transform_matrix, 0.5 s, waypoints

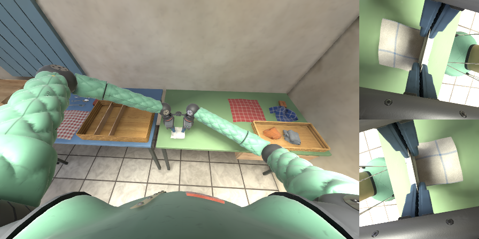R 631 -26 887, -16 28 -95, 98 -4 -18, 2. L 634 44 887, -17 -27 -95, -98 4 17, 3. Base. Head 0 52. Camera 141 0 1667, 61 0 -79, 0 -100 0
right matrix: 0.090 0.984 -0.156 0.631 0.958 -0.043 0.285 -0.026 0.274 -0.175 -0.946 0.887; gripper: 0.002
left matrix: 0.009 -0.985 -0.174 0.634 -0.962 0.039 -0.271 0.044 0.273 0.170 -0.947 0.887; gripper: 0.003
base: 0.000 0.000 0.000
head: 0.001 0.908

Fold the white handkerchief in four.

right matrix: 0.149 0.920 -0.362 0.657 0.955 -0.039 0.295 -0.026 0.257 -0.389 -0.885 0.869; gripper: 0.000
left matrix: 0.070 -0.919 -0.389 0.660 -0.966 0.036 -0.258 0.044 0.251 0.393 -0.885 0.869; gripper: 0.000
head: 0.003 0.908
